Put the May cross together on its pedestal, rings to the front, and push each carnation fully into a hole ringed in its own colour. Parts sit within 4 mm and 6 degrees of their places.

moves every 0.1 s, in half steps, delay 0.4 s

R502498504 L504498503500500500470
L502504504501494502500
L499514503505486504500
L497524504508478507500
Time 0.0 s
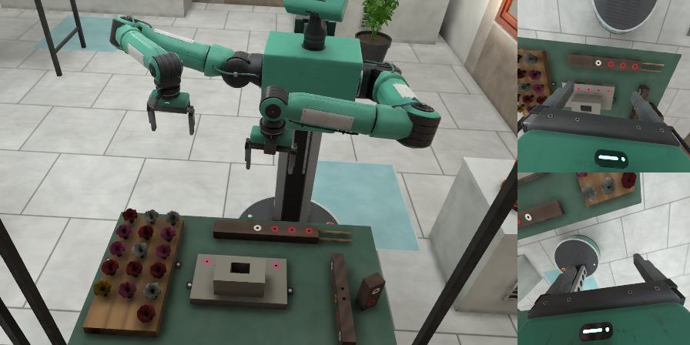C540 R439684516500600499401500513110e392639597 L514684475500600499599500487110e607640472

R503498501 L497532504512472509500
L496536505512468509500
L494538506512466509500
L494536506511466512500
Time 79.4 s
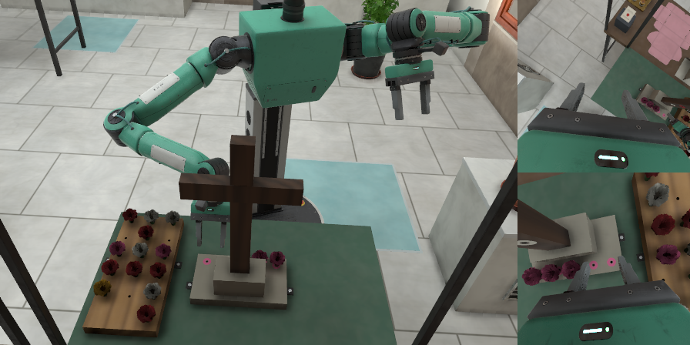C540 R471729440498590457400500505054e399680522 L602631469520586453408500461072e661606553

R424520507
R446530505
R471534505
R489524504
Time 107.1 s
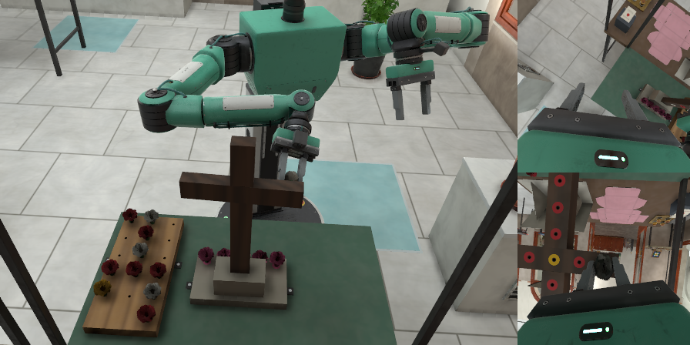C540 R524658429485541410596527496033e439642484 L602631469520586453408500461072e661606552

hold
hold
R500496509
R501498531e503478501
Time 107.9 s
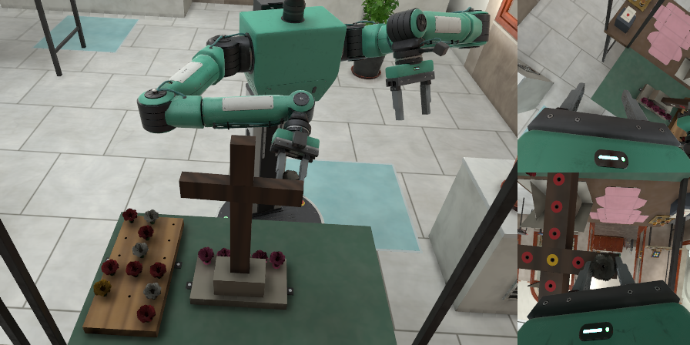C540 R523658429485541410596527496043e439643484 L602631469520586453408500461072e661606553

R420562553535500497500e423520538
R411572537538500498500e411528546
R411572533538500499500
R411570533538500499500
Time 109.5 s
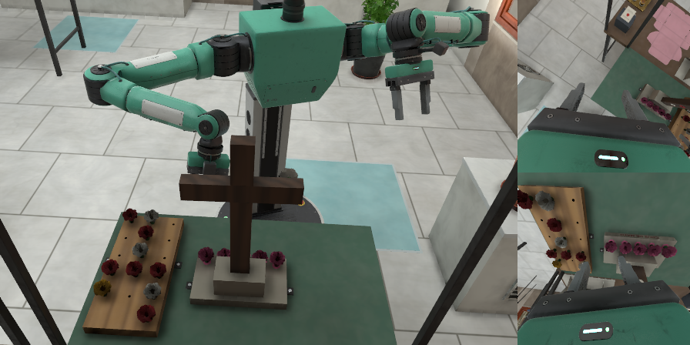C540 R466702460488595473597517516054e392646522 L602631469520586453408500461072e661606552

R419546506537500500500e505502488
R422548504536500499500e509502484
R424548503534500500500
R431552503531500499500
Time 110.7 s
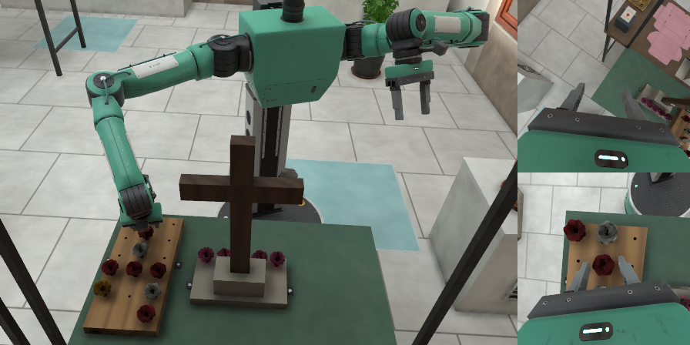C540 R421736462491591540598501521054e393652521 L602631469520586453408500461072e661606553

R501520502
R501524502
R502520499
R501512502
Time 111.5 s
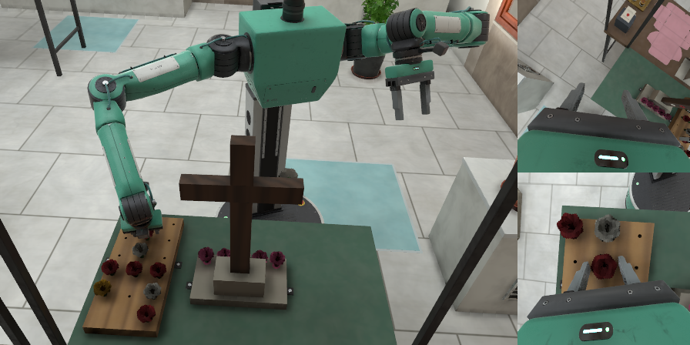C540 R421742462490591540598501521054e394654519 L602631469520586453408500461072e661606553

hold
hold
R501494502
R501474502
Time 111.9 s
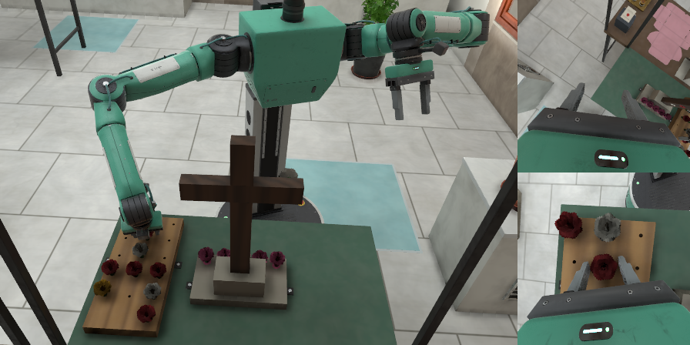C540 R421743462490591540598501521046e394654519 L602631469520586453408500461072e661606553

R502450504
R505432504498500501493
R509424504496500500500
R518420504493502499500
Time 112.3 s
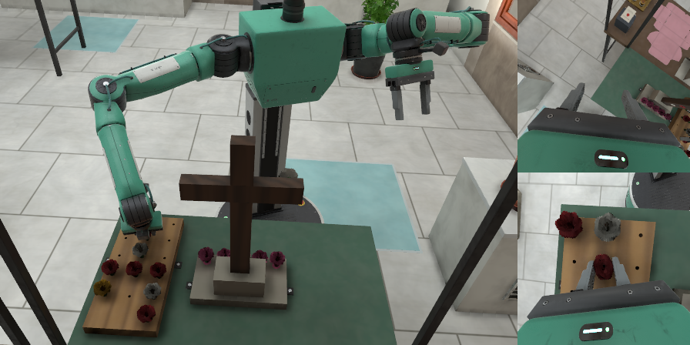C540 R421743462490591540598501521033e394654519 L602631469520586453408500461072e661606553

R528420505488502500504
R543418508483502498500
R556418510477504499500
R568420511471504497500
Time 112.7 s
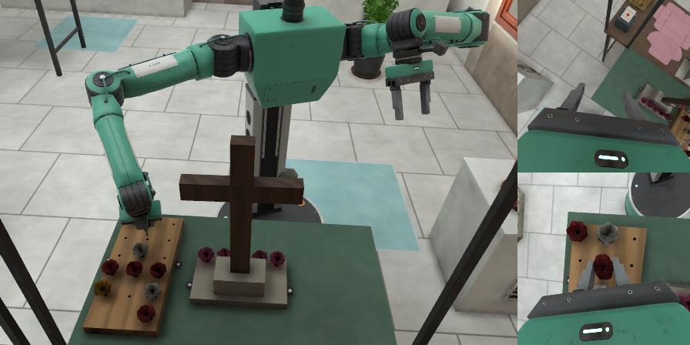C540 R422731462490592539598501521033e392651522 L602631469520586453408500461072e661606553

R575422512467506498500
R582422512464506497500
R585424513464506497500
R585428510463506495500e504486498
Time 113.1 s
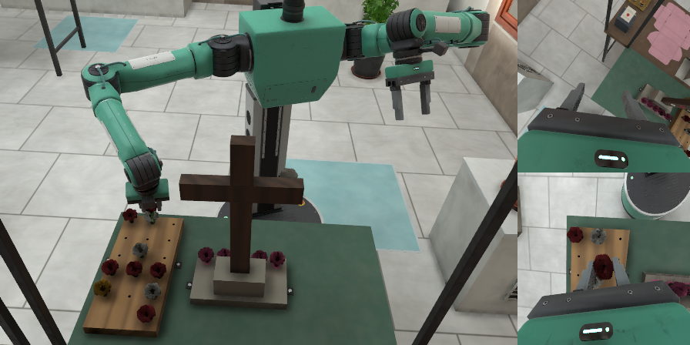C540 R430714463492596527598503519033e388648528 L602631469520586453408500461072e661606553

R583430507461506496500e507486492
R582434503461504496500e511484483
R581440502462504498500
R580444497462506498500
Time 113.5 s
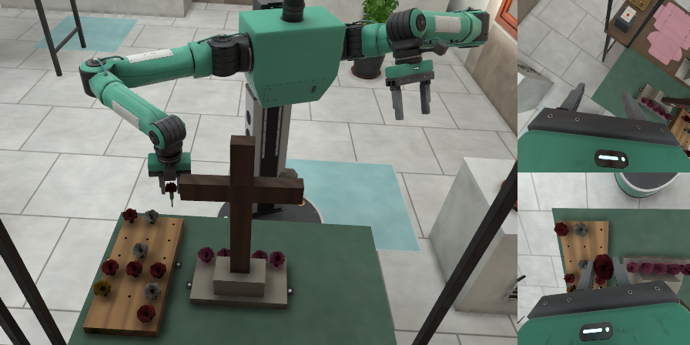C540 R446698465494600503599505514033e386646532 L602631469520586453408500461072e661606553

R579448495461506496500
R577450494460506497500
R576452493460506497500
R574456489462504498500
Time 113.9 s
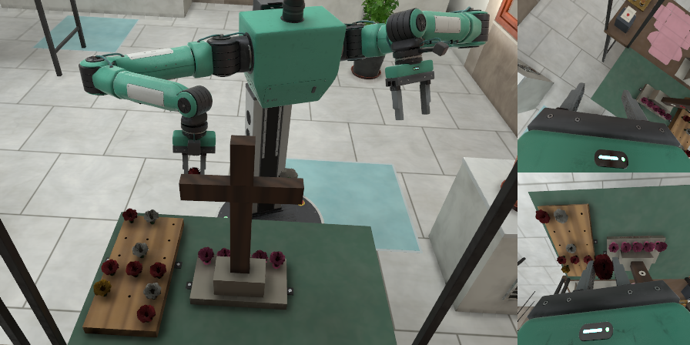C540 R463685465496597475599506509033e388643529 L602631469520586453408500461072e661606552

R575460487462504498500
R574462485461506496500
R572464486460506497500
R568464483462504498500e563482440
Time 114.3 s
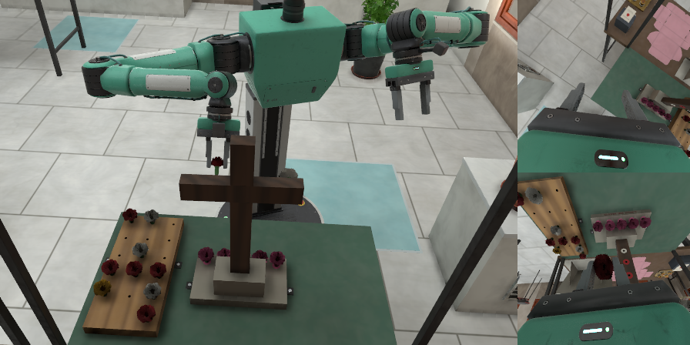C540 R479674463497586449600506503033e394640519 L602631469520586453408500461072e661606552

R565466478462504498500e565482444
R561466469465506499500
R555470459470506498500
R544474446474504498500
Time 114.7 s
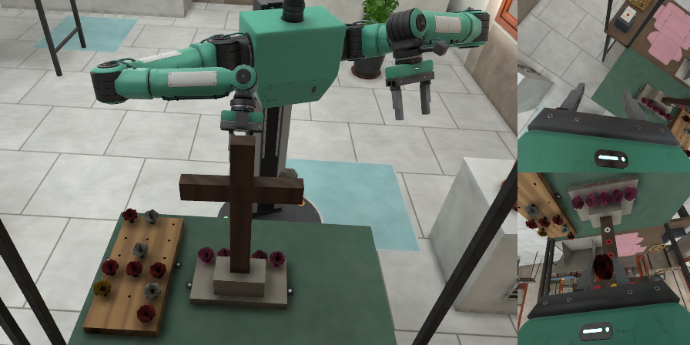C540 R495667460496569428600504498033e405637507 L602631469520586453408500461072e661606552

R528482439481502499500
R510490444488500500500
R500494454
R497496474
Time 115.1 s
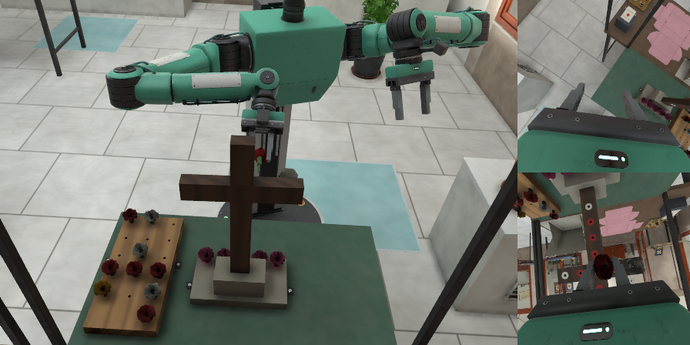C540 R507660453493550414600501493033e419634496 L602631469520586453408500461072e661606552

Re498494501
hold
hold
hold
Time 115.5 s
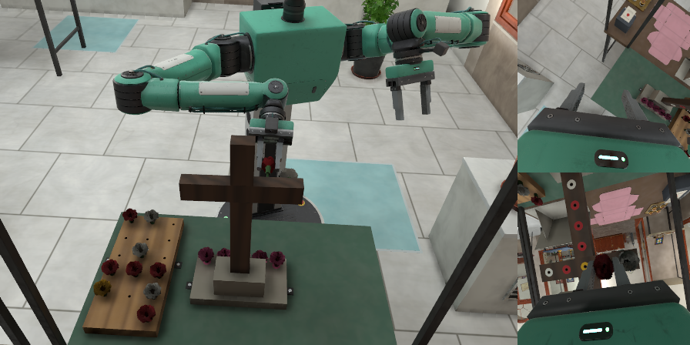C540 R511658441493542409600500492033e422635493 L602631469520586453408500461072e661606553

hold
hold
R500500504
hold
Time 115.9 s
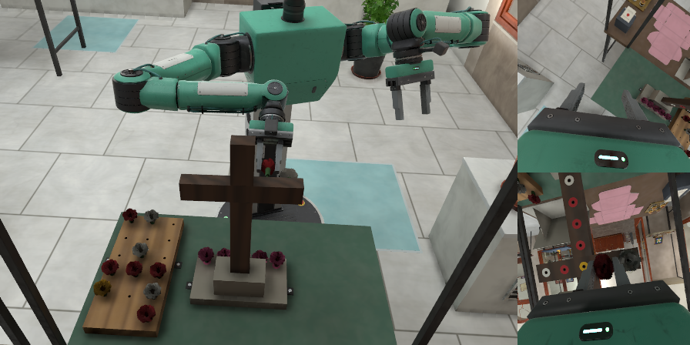C540 R511658440493541409600500493033e422634494 L602631469520586453408500461072e661606553

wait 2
R498496501500498500500
R497496499500494500500
R496498500500492500500
R496498500500492500500
R496498493500494500500
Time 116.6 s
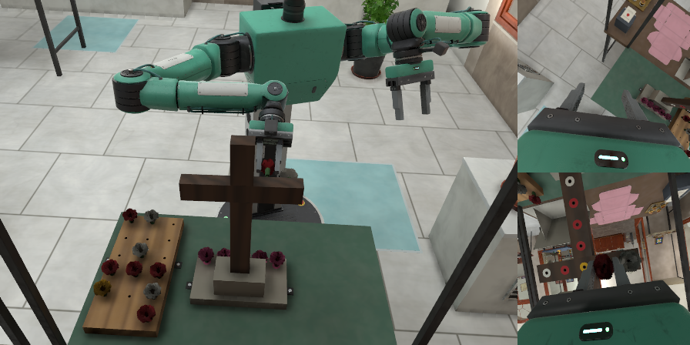C540 R511658440493541409600500493033e422634494 L602631469520586453408500461072e661606553

R499498485
R500498479
R502498478
R501498481
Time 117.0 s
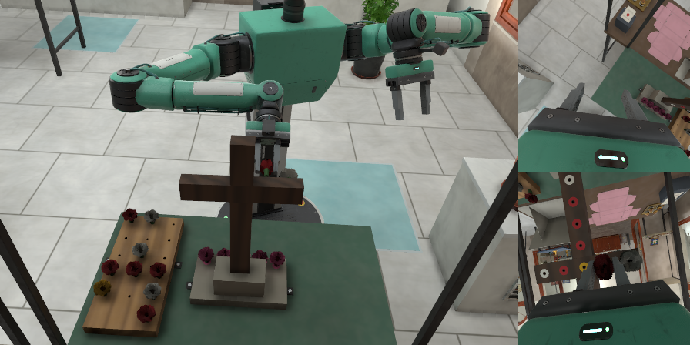C540 R510658439497542409600500497033e419635496 L602631469520586453408500461072e661606553

R500498479
R498498480
hold
R499500485
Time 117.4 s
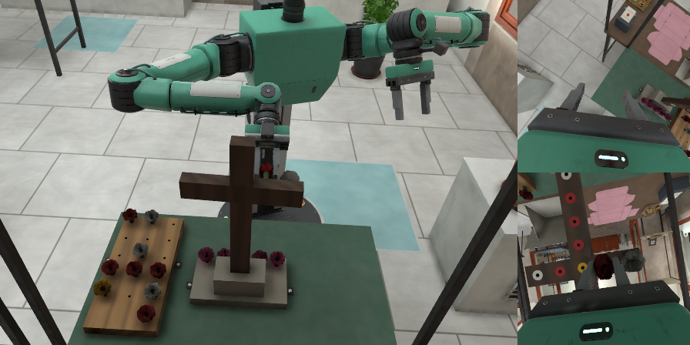C540 R510658436498542409600501499033e418635496 L602631469520586453408500461072e661606553

hold
R499500485
R497498479
R498498471
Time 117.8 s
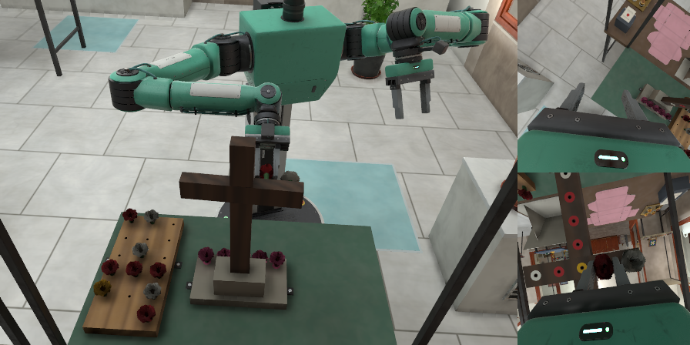C540 R510658435499542409600501499033e419636496 L602631469520586453408500461072e661606552

R497500465
R497500465
R497500465
R498500467
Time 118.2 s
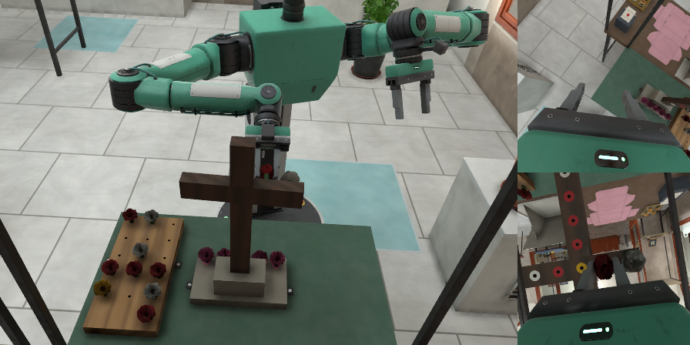C540 R510658434499542409600501499033e419636496 L602631469520586453408500461072e661606552

R497500474
R497500479
R497500490
R496500502e501494502
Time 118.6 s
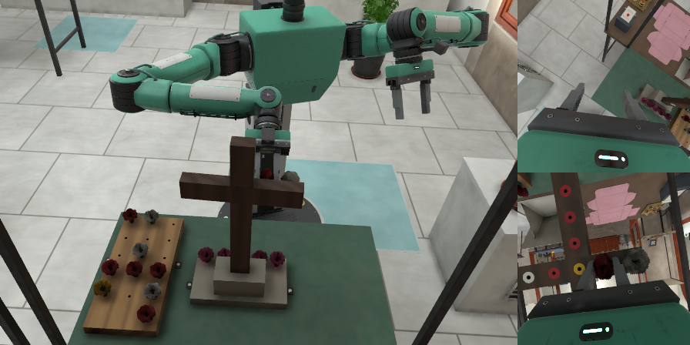C540 R510658430498542409600501499033e419636495 L602631469520586453408500461072e661606552

R496500502
hold
hold
hold
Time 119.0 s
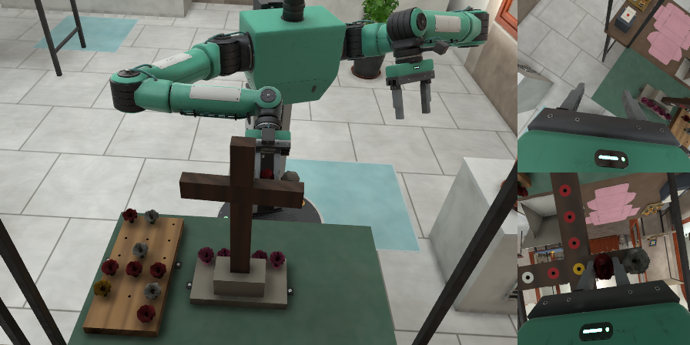C540 R510658430499542409600501499033e419636495 L602631469520586453408500461072e661607552

R497498499500502500511
hold
hold
hold
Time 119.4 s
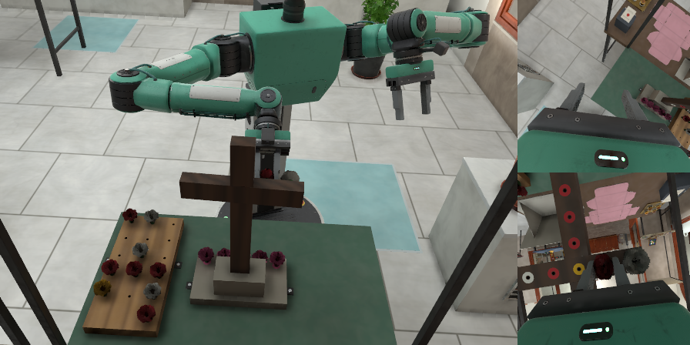C540 R510658430499542409600501499033e419635496 L602631469520586453408500461072e661607552

R500498509
R502498533
R499502557502500499500
R485518572508504493500
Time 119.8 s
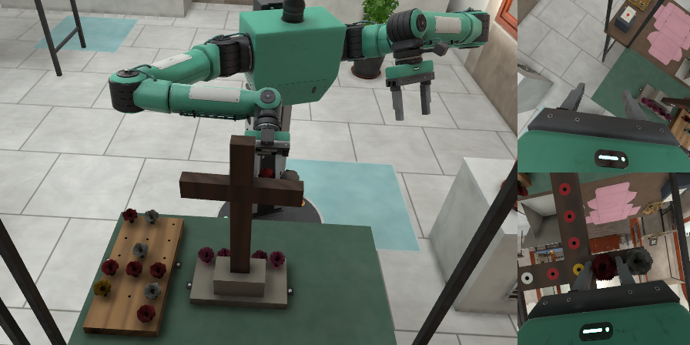C540 R509658429498542409600501498044e419635496 L602631469520586453408500461072e661607552

R463540570514512488510
R445560550520518482500e464518526
R436572528523520480500
R432578514525520479500
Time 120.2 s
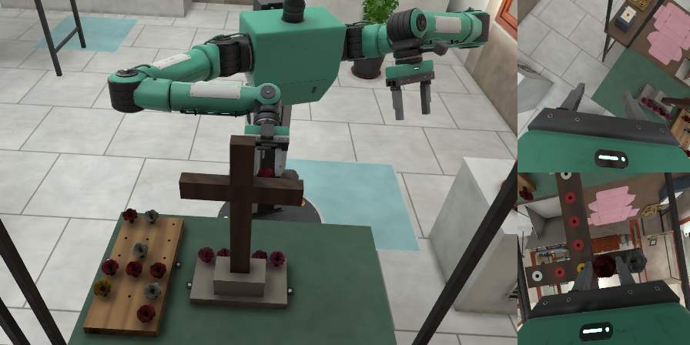C540 R509658437498543410600500498044e418636496 L602631469520586453408500461072e661606553

R432580510527520478500
R436576508527522478500
R436574508527522478500
R437570502525520479500
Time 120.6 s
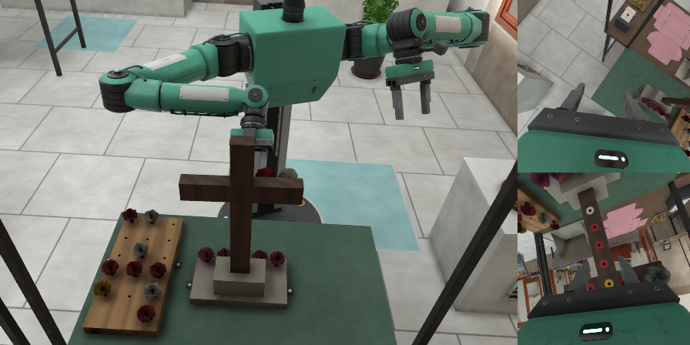C540 R497672446494556417598488485054e410640502 L602631469520586453408500461072e661606553

R438566500525520479500
R443562495527520478500e474504532
R446558489527520478500
R448554485525520479500
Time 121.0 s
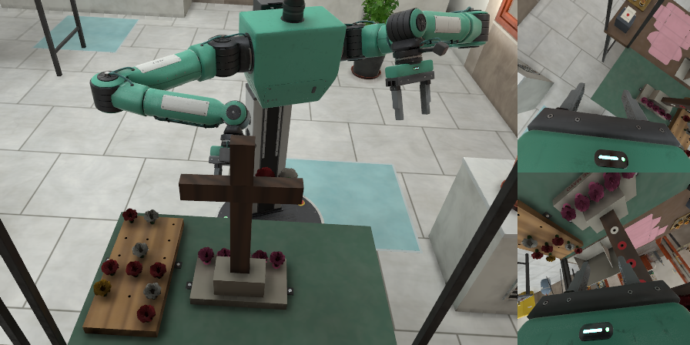C540 R483688447492572431592478467054e400646511 L602631469520586453408500461072e661606553

R449550482525522479500
R451546477525522479500
R453542473527520478500
R456538469527520478500
